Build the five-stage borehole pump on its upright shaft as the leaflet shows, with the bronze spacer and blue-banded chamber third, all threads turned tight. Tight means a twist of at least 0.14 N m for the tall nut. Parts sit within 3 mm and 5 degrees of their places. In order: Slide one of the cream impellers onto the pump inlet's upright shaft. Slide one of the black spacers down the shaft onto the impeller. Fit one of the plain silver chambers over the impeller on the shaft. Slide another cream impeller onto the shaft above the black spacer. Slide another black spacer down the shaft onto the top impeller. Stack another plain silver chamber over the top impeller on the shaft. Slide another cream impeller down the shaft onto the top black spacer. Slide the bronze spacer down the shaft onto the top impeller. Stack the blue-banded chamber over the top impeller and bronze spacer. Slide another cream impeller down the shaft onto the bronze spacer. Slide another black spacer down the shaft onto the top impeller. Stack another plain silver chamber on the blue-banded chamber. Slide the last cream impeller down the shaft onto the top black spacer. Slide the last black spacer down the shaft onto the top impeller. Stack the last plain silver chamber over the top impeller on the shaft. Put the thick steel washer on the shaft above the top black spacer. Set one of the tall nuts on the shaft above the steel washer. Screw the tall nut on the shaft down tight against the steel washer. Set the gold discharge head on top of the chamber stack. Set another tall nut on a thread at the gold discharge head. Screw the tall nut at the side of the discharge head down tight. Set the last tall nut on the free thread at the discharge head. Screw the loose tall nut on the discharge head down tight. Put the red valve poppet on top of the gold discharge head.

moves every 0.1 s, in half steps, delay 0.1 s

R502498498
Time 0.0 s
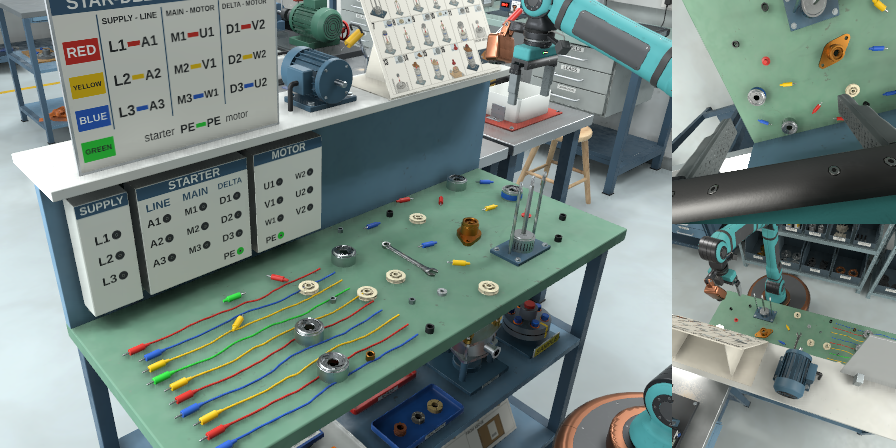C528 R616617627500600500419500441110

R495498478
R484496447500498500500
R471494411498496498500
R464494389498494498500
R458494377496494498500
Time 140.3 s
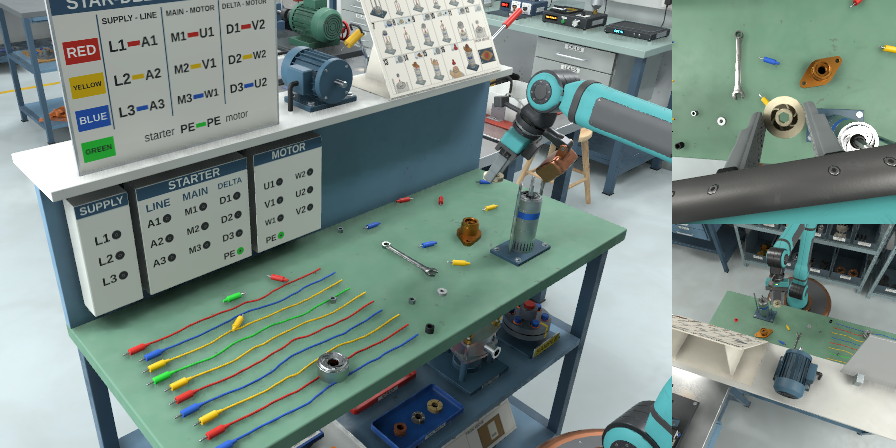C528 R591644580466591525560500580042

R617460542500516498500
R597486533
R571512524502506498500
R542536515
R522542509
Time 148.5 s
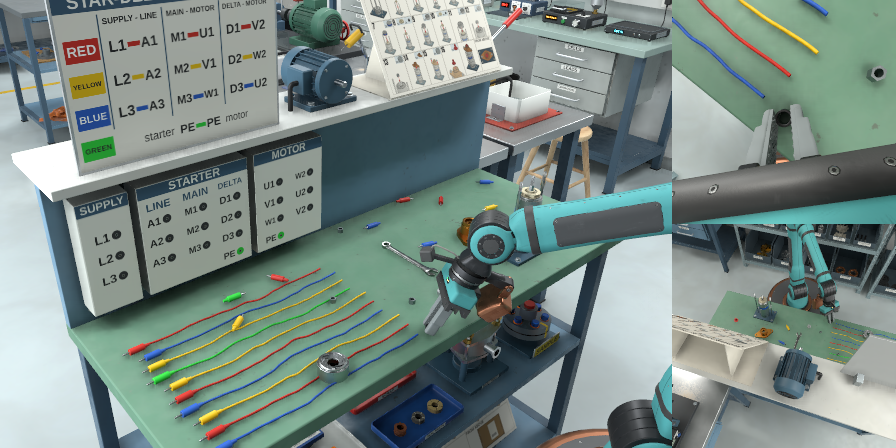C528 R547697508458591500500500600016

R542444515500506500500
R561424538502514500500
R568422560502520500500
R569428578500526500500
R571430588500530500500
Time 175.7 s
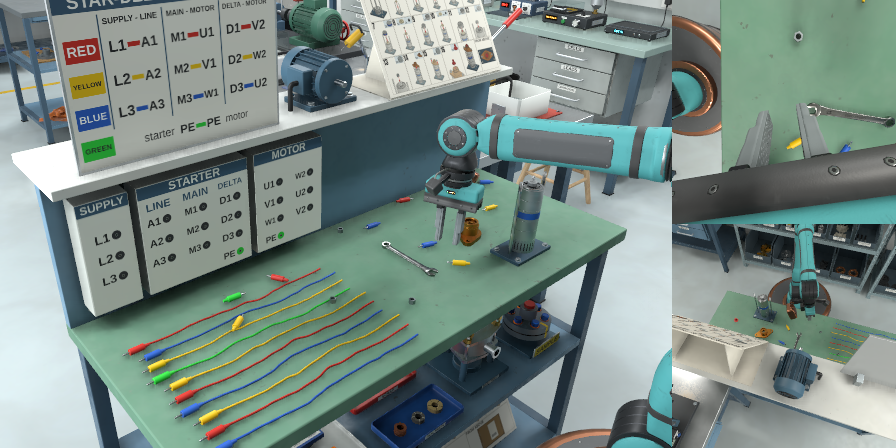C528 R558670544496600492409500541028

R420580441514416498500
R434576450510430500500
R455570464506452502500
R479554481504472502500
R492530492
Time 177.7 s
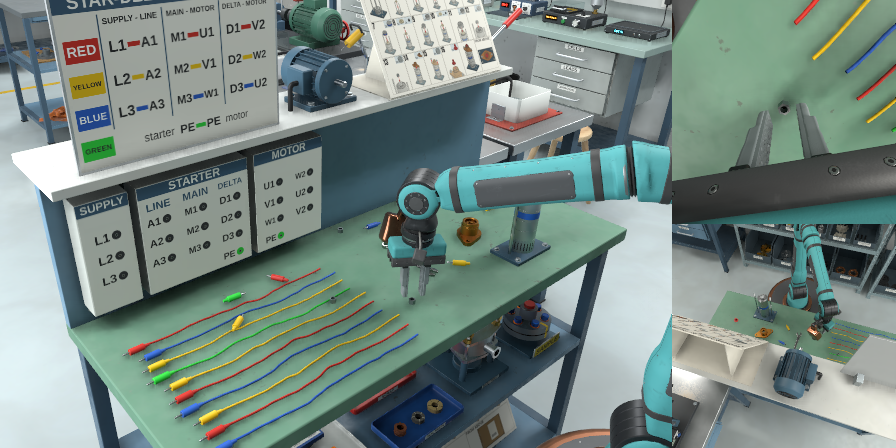C528 R542694533500600500401500486028

R502522500
hold
R502504500
hold
R502498500500500500481
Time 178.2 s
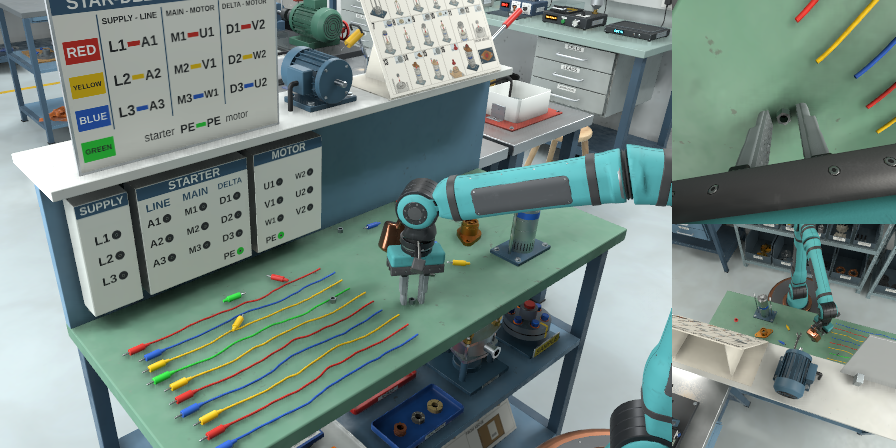C528 R542699533500600499401500486028

hold
hold
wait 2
R502498498500500502495
hold
hold
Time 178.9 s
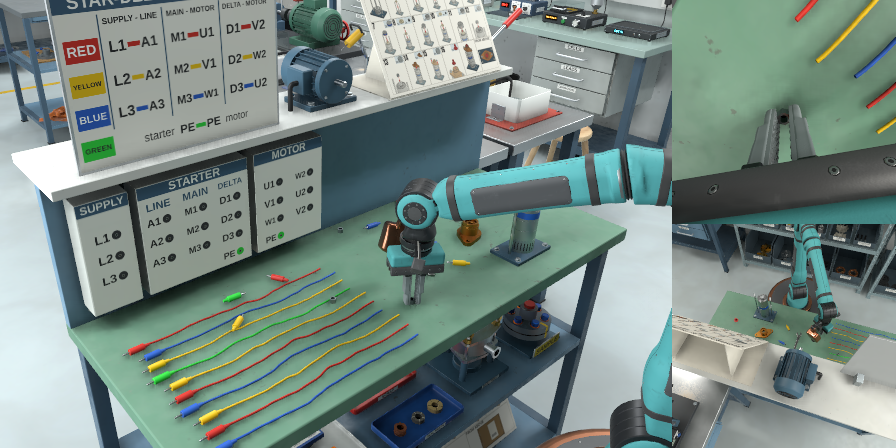C528 R542699533500600499401500486012

hold
R512464508500488500504
R523432517502472500500
R543414529502446500500
R557420540500424500500
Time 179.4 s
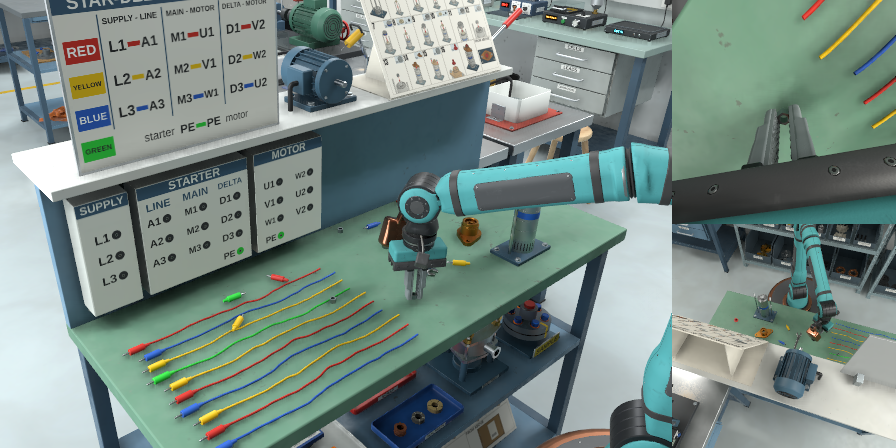C528 R543694534500600500402500479012

R566430548500410498500
R568436552500408498500
R570438550502406500500
R568440550500406500500
R568438550500406500500
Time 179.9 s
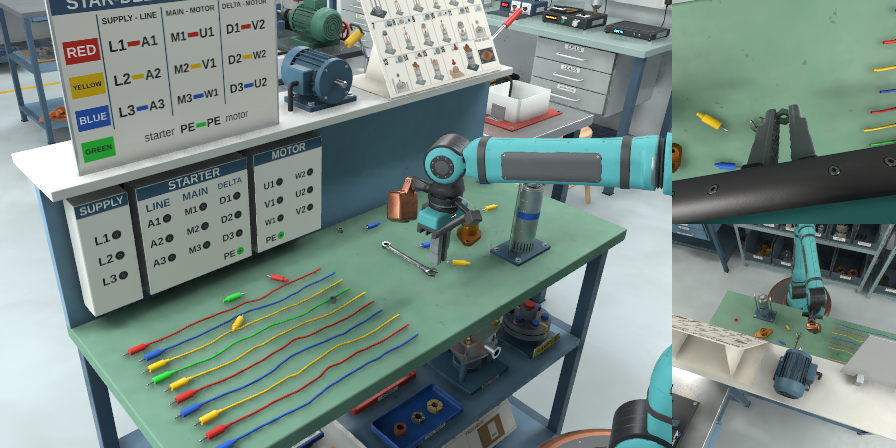C528 R557678544500600500436500423012

R568440550500406498500
R568440550502406498500
R568438550502406500500
R568440550500406500500
R568440550500406498500
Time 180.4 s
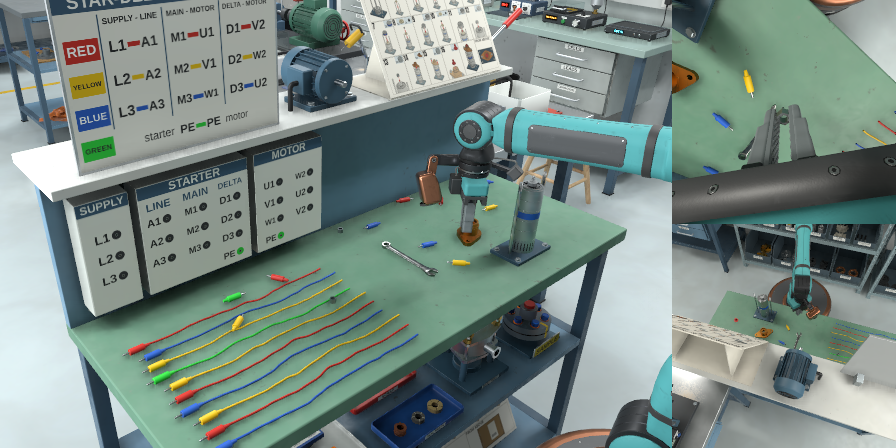C528 R572664556500600500505500400012

R566440550502406498500
R566440550502406498500
R566440550500406498500
R568440550500406498500
R570440552500406498500
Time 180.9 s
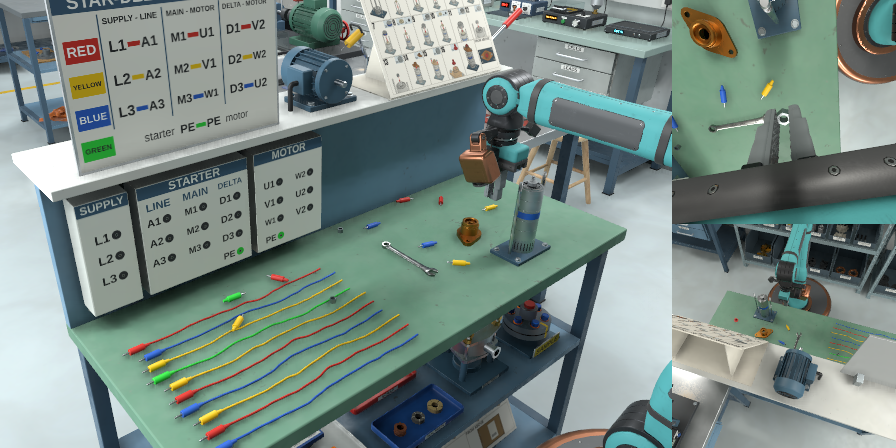C528 R588651567499600500571500430012

R576442557502408498500
R586456565502422498500
R592470569500440498500
R582496563500466498500
R562516548
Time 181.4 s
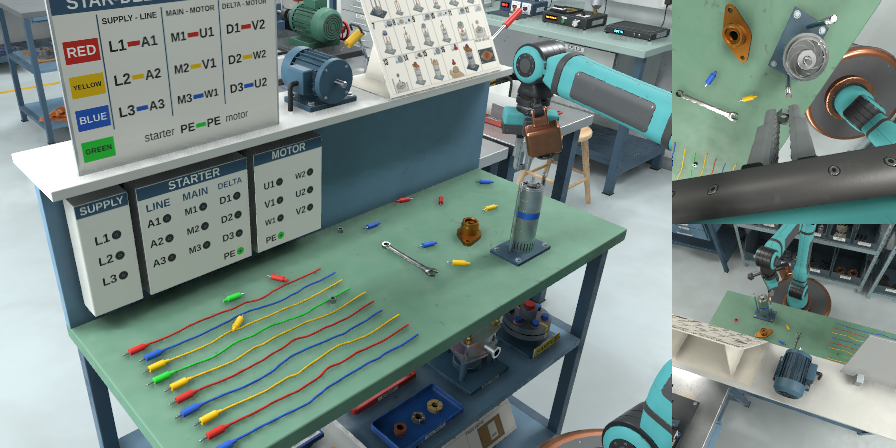C528 R606640581499600500599501488012

R539534527
R520540513
R508530504
hold
hold
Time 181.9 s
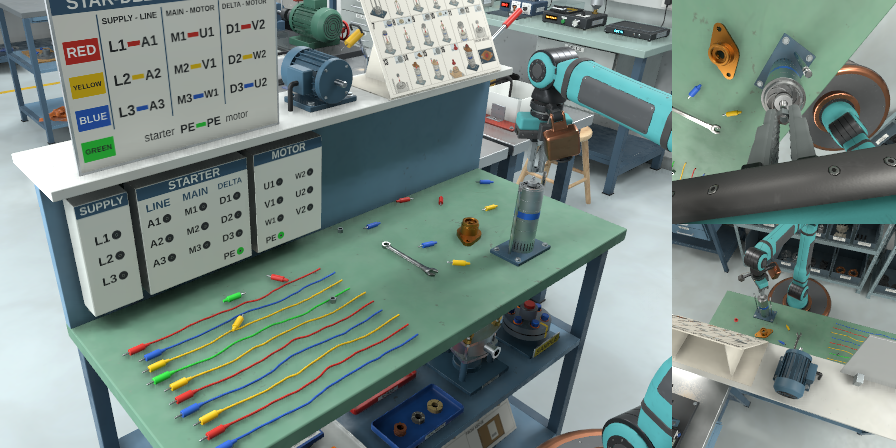C528 R614646588500600500600500494012

R500500498
hold
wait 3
R500498496
hold
hold
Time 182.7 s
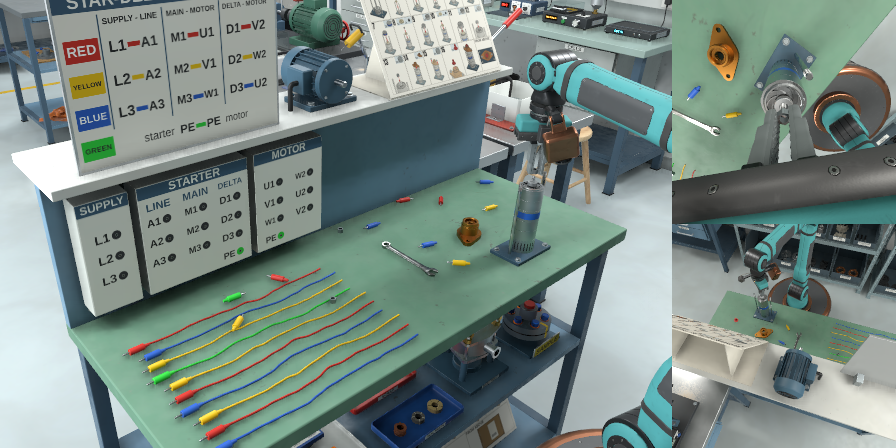C528 R614647588500600500600500494012

hold
R500500498
R502502498
R502508498
R502514498
R500518498
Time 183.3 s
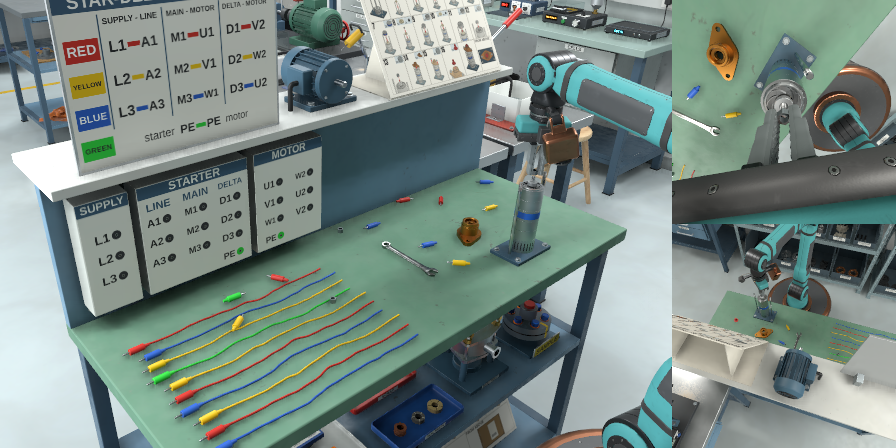C528 R614648587500600500600500494012

R500518498
R500512498
hold
hold
R500502498500544500490
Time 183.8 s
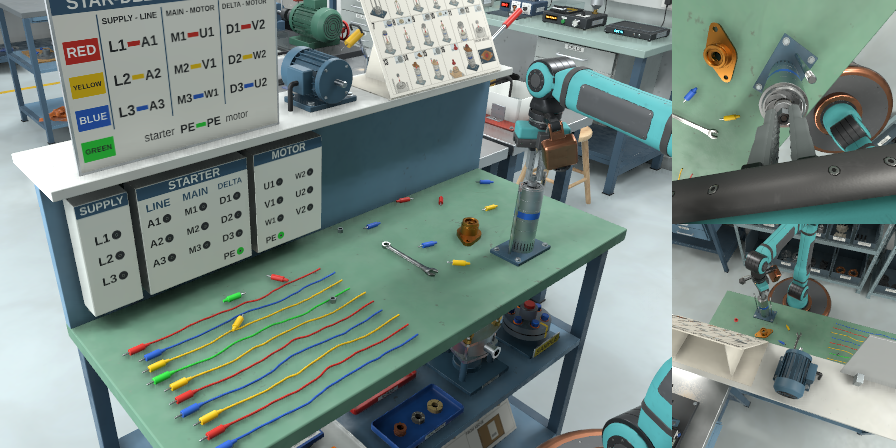C528 R614651587500600500600500494012

R500502498500588500500
R500502498500620500500
R502502498500628500500
R502502498500630502500
R502502498500630500500
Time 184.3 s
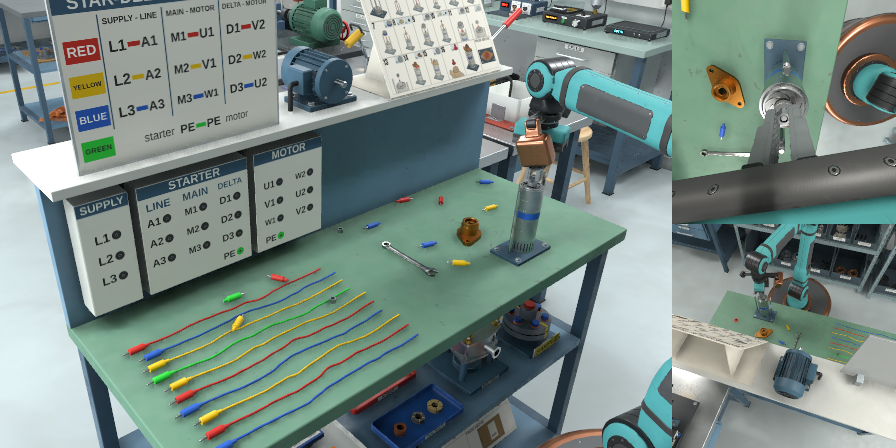C528 R614651587500600500577500436012

R502502498500630500500
R502502498500630500500
R502502498500628500500
R502502498500628500500
R502502498502630500500
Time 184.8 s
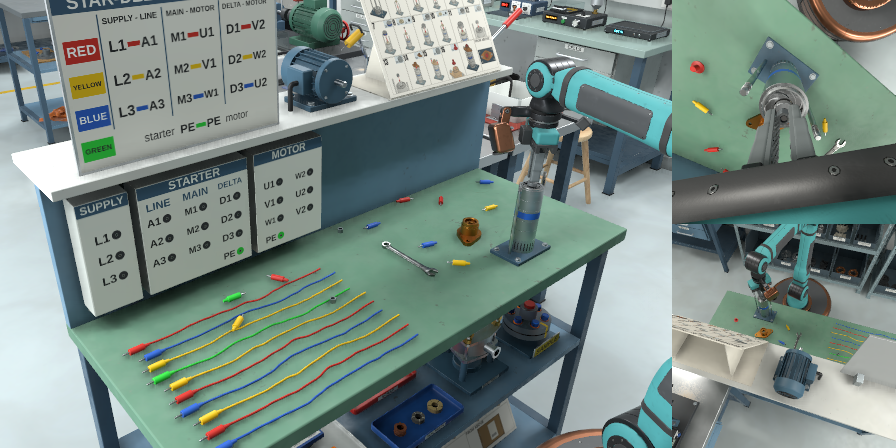C528 R614651588500600500487500401012

R502502498500630500500
R502502498500630500500
R502502498500630500500
R502502498500630500500
R500502498500628500500
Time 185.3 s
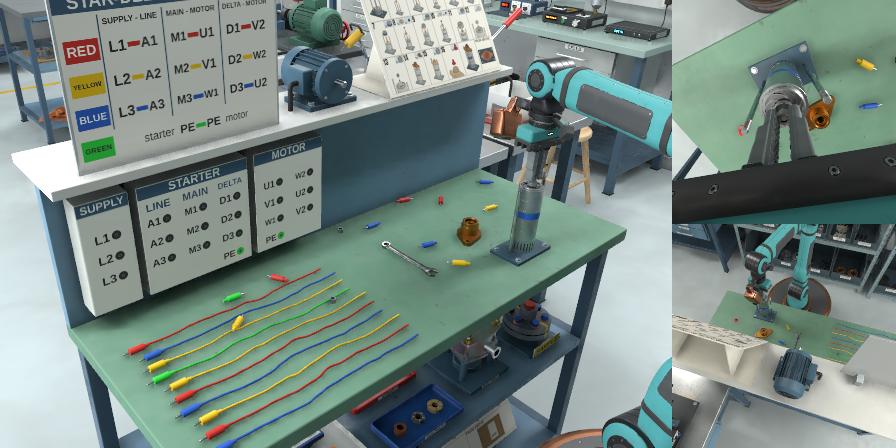C528 R614651588500600500405500469012

R500502498500628500500
R500502498500630500500
R500502498500630500500
R500502498500630500500
R500500498500628500500
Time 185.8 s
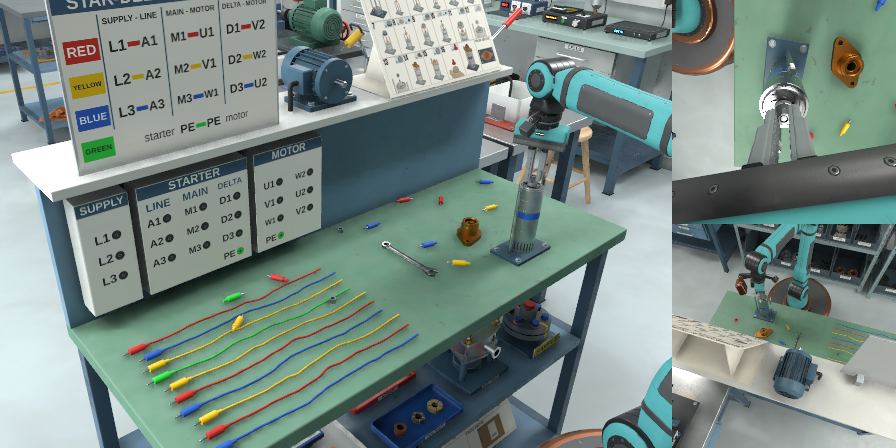C528 R614651588500600500417500556012

R500500498500628500500
R500500498500630500500
R500500498500630500500
R500500498500630500500
R500500498500622500500
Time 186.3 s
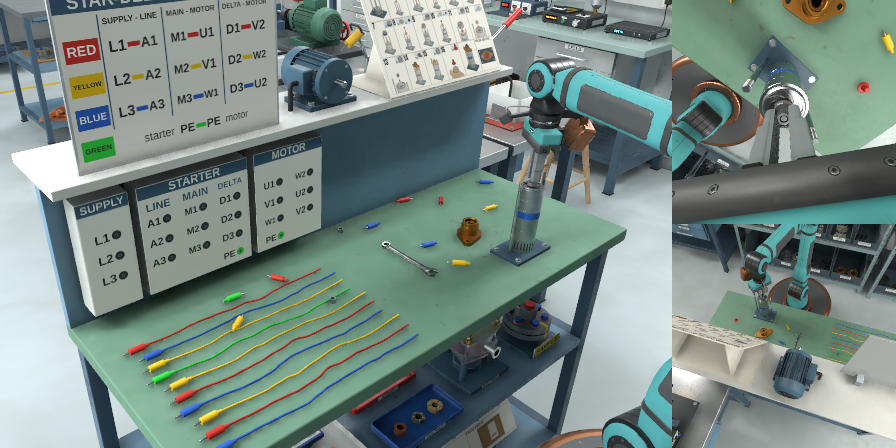C528 R614651588500600500503500600012

R500500498500584500500
R500500498500542500500
hold
hold
hold
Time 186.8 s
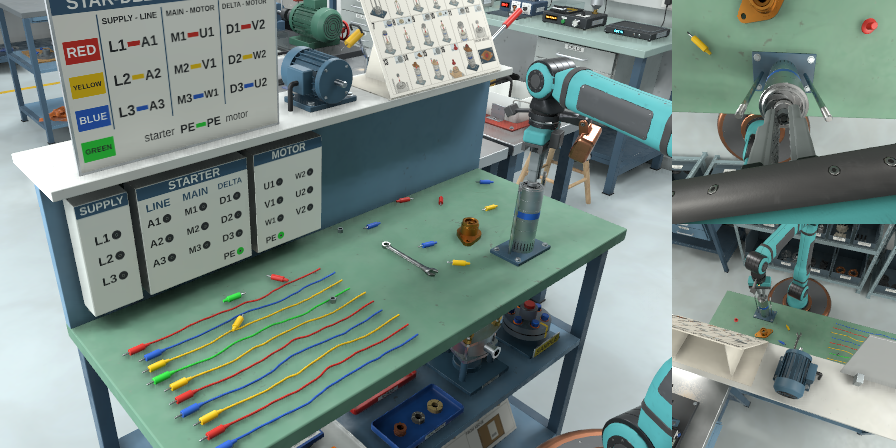C528 R614651587500600500557500582012

R500500498500498500510
R500500498500490500508
R500500498500452500500
R502498498500412500500
R502498498500384500500
